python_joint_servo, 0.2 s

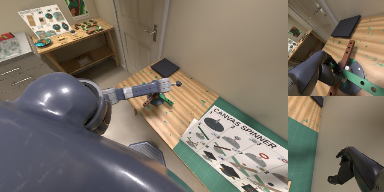R joints 64 81 -50 54 80 -79 -68, 584 -540 332, 27 -30 -92, 75 66 0, 47, tips 15 5 124, 14 89 125, 6 44 74, -10 40 66, -21 39 59. L joints 42 42 -83 99 5 -100 85, 493 192 90, 0 0 -100, -74 -68 0, 18, tips 16 -23 124, 15 -68 125, 6 -44 71, -10 -40 63, -21 -39 57. Torso joints 629. Base. Head 34 57. Camera 92 37 676, 44 30 -84, 56 -83 0
right.servo_j([1.117, 1.421, -0.868, 0.940, 1.394, -1.374, -1.181])
right.gripper.move(0.047)
right.move_thumb(0.015, 0.005, 0.124)
right.move_index(0.014, 0.089, 0.125)
right.move_middle(0.006, 0.044, 0.074)
right.move_ring(-0.010, 0.040, 0.066)
right.move_little(-0.021, 0.039, 0.059)
left.servo_j([0.725, 0.738, -1.449, 1.725, 0.090, -1.743, 1.477])
left.gripper.move(0.018)
left.move_thumb(0.016, -0.023, 0.124)
left.move_index(0.015, -0.068, 0.125)
left.move_middle(0.006, -0.044, 0.071)
left.move_ring(-0.010, -0.040, 0.063)
left.move_little(-0.021, -0.039, 0.057)
torso.move(0.629)
base.move(0.000, 0.000, 0.000)
head.move(0.596, 1.001)

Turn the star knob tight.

right.servo_j([1.117, 1.420, -0.869, 0.940, 1.394, -1.373, -1.180])
right.move_index(0.015, 0.088, 0.125)
right.move_ring(-0.010, 0.040, 0.065)
left.servo_j([0.959, 0.795, -1.605, 1.822, 0.222, -1.434, 1.138])
left.gripper.move(0.003)
left.move_thumb(0.016, -0.037, 0.121)
left.move_index(0.017, -0.054, 0.122)
left.move_middle(0.006, -0.044, 0.069)
left.move_ring(-0.010, -0.040, 0.060)
left.move_little(-0.020, -0.040, 0.055)
